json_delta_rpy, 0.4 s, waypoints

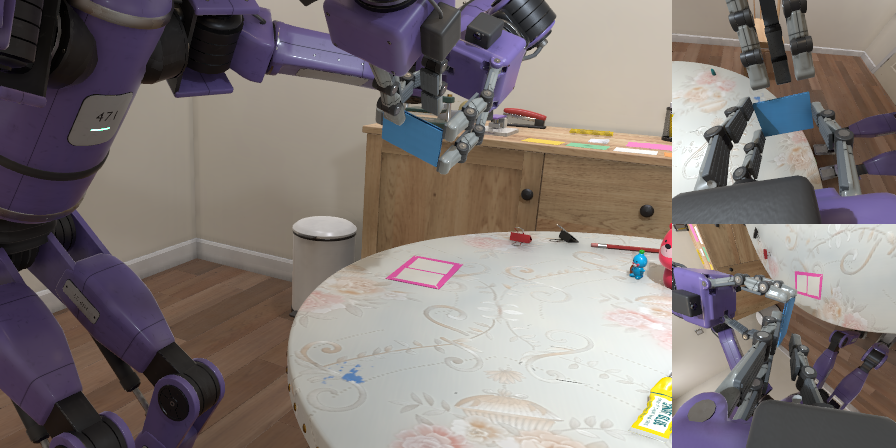R 584 -34 1004, -23 74 -63, -26 -67 -70, 18. L 581 25 970, -19 -84 -51, -94 0 34, 75. Camera 876 -670 1061, -48 83 -27, 86 51 3

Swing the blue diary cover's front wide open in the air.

{"right": {"position": {"x": -1.5, "y": 3.0, "z": -4.9}, "rotation": {"roll": 0.1, "pitch": 0.0, "yaw": -0.1}}, "left": {"position": {"x": 0.0, "y": -0.3, "z": -0.5}, "rotation": {"roll": 0.2, "pitch": 0.1, "yaw": 0.0}, "grip": 0.53}}
